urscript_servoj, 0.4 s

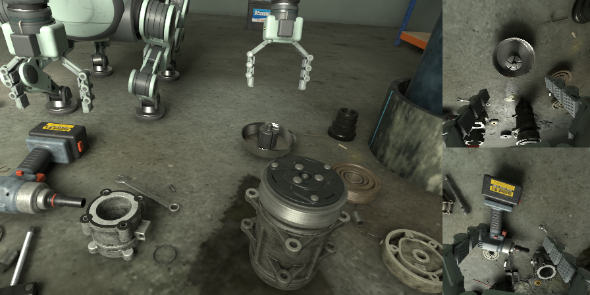R joints 37 8 -72 68 38 -78 58, 481 28 161, 0 0 -100, 0 100 0, 116. L joints -33 33 19 97 43 -57 -13, 320 493 174, 30 1 -96, 0 100 1, 116. Torso joints 11. Camera 1010 351 436, -84 2 -54, -2 100 6
servoj([0.6490, 0.1335, -1.2561, 1.1897, 0.6711, -1.3553, 1.0064]) # right
rq_move(0) # right
servoj([-0.5829, 0.5844, 0.3294, 1.7007, 0.7577, -0.9938, -0.2296]) # left
rq_move(1) # left
set_torso([0.011])

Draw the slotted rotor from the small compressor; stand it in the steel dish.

servoj([0.6489, 0.1328, -1.2564, 1.1879, 0.6707, -1.3544, 1.0063]) # right
servoj([-0.6041, 0.5940, 0.3585, 1.7487, 0.7710, -1.0304, -0.2157]) # left
